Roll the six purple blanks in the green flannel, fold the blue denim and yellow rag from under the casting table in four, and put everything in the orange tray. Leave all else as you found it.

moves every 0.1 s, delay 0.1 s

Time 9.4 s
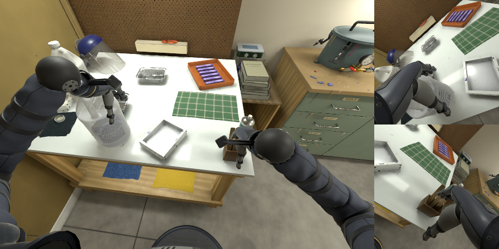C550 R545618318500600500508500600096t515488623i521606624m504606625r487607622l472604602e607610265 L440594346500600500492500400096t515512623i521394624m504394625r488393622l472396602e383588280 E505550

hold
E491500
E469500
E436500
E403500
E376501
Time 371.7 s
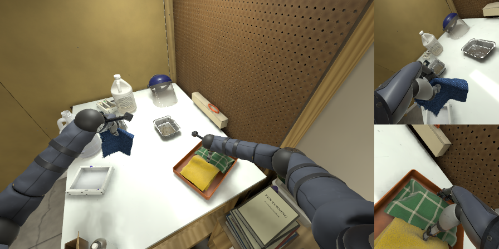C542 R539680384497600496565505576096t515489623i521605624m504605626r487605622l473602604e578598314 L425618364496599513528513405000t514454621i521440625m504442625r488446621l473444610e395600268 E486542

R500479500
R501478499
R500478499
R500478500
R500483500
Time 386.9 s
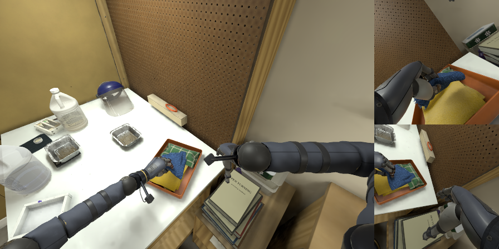C542 R535626330500600500491500600096t515489623i521605624m504605626r487605622l473602604e619573297 L478672352541581543445559441000t515454621i521440626m504442625r488446621l473444610e405617257 E486542

L496511490502504497500e506511488
L496511490502504498500
L495509490502504499500
L496508491501503499500
L497506493501502499500
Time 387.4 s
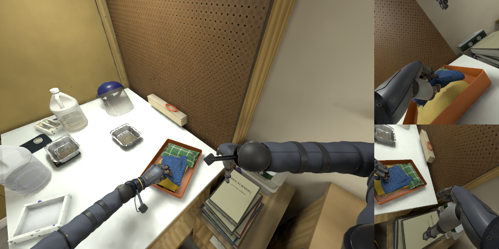C542 R535626330500600500491500600096t515489623i521605624m504605626r487605622l473602604e618573297 L476678347547577543443563447000t515454621i521440626m504442625r488446621l473444610e407622252 E486542

L498505495501502499500
L499502497
hold
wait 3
L499499500t503488495
L499498499t502497499i500507498m500501500r500497501l500497500
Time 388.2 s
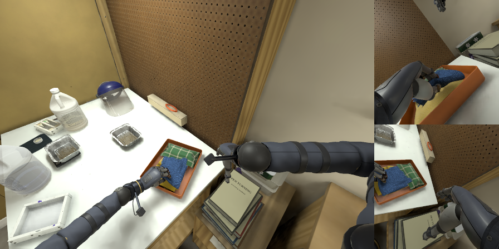C542 R535626330500600500491500600096t515489623i521605624m504605626r487605622l473602604e619573297 L475679345548577543443564449000t515454621i521440626m504442625r488446621l473444610e407622251 E486542

L499498499t501509502i500500499m500497500r500492501l500494500
L499498499499500500500t500514503i500498500m500496501r500492500l500492500
L499498499t500519503i500493500m500492501r500491500l500491500
L499498499500500501500t500511502i500496501m500496501r500496500l500496500
L499498499t500509500i500493500m500494500r500494500l500494500
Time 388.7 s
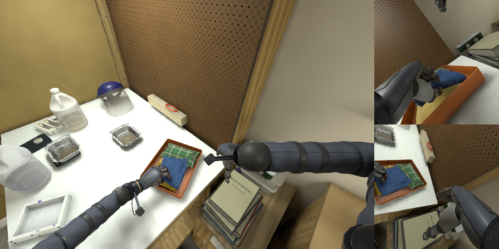C542 R535626330500600500491500600096t515489623i521605624m504605626r487605622l473602604e619573297 L475678345548577542443564448018t515469624i521437625m504436626r488436622l473434610e405621251 E486542

L498497498t500502500i500498500m500498500r500497500l500497500
L496496495499499501500t500503500i500496500m500496500r500495500l500495500
L494496492t500502500
L492495491499500501500t500503500i500497500m500497500r500497500l500497500
L492495491i500497500r500498500l500498500
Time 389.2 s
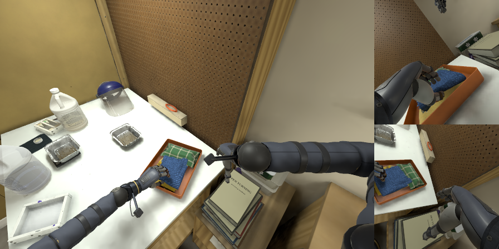C542 R535626330500600500491500600096t515489623i521605624m504605626r487605622l473602604e618573297 L473676342546578542442562447029t515475625i521432626m504431626r487430622l473429610e401620248 E486542

L492494492t500502500m500498500r500498500l500498500
L492495491499500501500t500502500i500498500m500498500r500498500l500497500
L492495491
L492494492499500501500t500503500i500497500m500497500r500497500l500497500
L493490493497499502500t500504500i500496500m500496500r500496500l500497500
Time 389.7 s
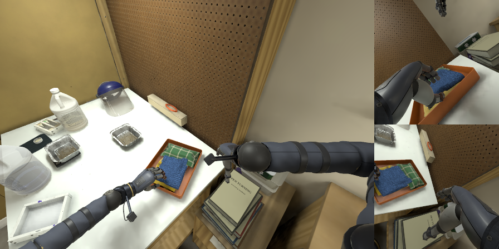C542 R535626330500600500491500600096t515489623i521605624m504605626r487605622l473602604e618573297 L468673338545580541441561447034t515478625i521428626m504428626r487428622l473425610e395616245 E486542

L494484494496498504500i500497500m500497500r500497500
L494481495495497505500t500505500i500495500m500495500r500495500l500495500
L494480495495496505500t501503500i500497500m500498500r500498500l500497500
L493479496494494505500t501506500i500495500m500495500r500495500l500495500
L491477496493492506500t500503500i500498500m500498500r500498500l500498499
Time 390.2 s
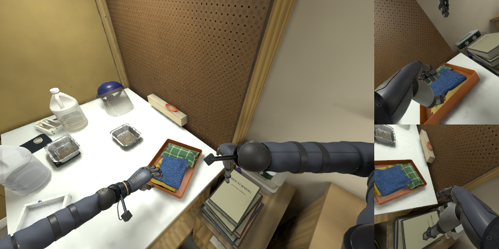C542 R535626330500600500491500600096t515489623i521605624m504605626r487605622l473602604e619573297 L465665335536586536440551439046t515484625i521422626m504423626r487422622l473420610e383601250 E486542

L490476496492490506500t500506500i500494500m500494500r500494500l500494499
L489476496492490506500t500503500i500497500m500497500r500497500l500497500
L490476497492490506500t500506500i500494500m500494500r500494500l500496501
L490476497492491506500t500503500i500497500m500497500r500497500l500498500
L490477496492491506500t500506500i500494500m500494500r500494500l500495499
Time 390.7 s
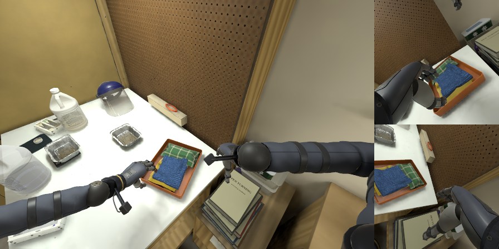C542 R535626330500600500491500600096t515489623i521605624m504605626r487605622l473602604e619573297 L459652332521593529448535422059t515490625i521416626m504416626r487415622l472413610e377578259 E486542

L490478497493491505500
L494486498496494503500
Le501489505
hold
hold
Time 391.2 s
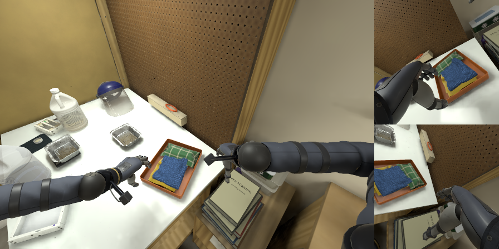C542 R535626330500600500491500600096t515489623i521605624m504605626r487605622l473602604e618573297 L455645331513597523455526415069t515495625i521411626m504411626r487411622l473409609e376569262 E486542

hold
hold
hold
hold
hold
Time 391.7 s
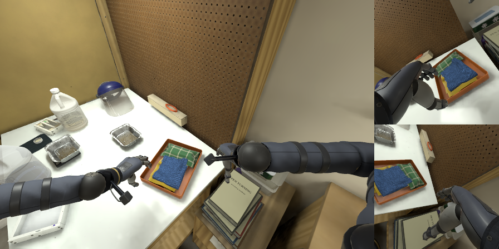C542 R535626330500600500491500600096t515489623i521605624m504605626r487605622l473602604e618573297 L455645331513597523455526415069t515495625i521411626m504411626r487411622l473409609e376569262 E486542

hold
hold
hold
hold
hold
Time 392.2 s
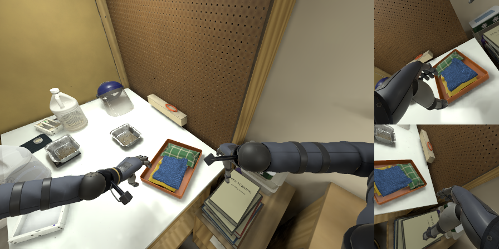C542 R535626330500600500491500600096t515489623i521605624m504605626r487605622l473602604e619573297 L455645331513597523455526415069t515495625i521411626m504411626r487411622l473409609e376569262 E486542

done
